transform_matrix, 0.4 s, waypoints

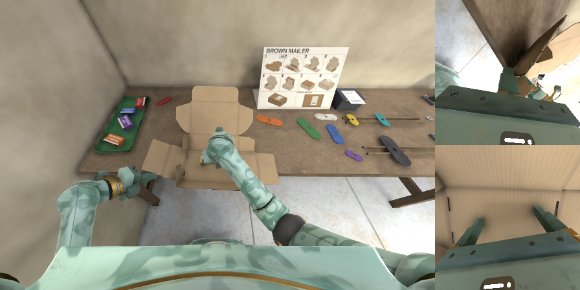R 454 5 17, 32 7 -94, 21 -98 0, 110. L 372 246 46, 57 -54 -62, 45 -43 79, 0. Base. Head 0 54. Camera 143 0 567, 58 0 -81, 0 -100 0
right matrix: 0.923 0.211 0.322 0.454 0.199 -0.977 0.071 0.005 0.330 -0.002 -0.944 0.017; gripper: 0.110
left matrix: 0.690 0.446 0.570 0.372 0.724 -0.429 -0.541 0.246 0.003 0.786 -0.618 0.046; gripper: 0.000
base: 0.000 0.000 0.000
head: 0.000 0.951

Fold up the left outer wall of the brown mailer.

right matrix: 0.924 0.223 0.309 0.453 0.209 -0.975 0.080 0.005 0.319 -0.009 -0.948 0.007
left matrix: 0.705 0.438 0.558 0.378 0.709 -0.437 -0.553 0.174 0.002 0.786 -0.619 0.074
head: 0.002 0.951
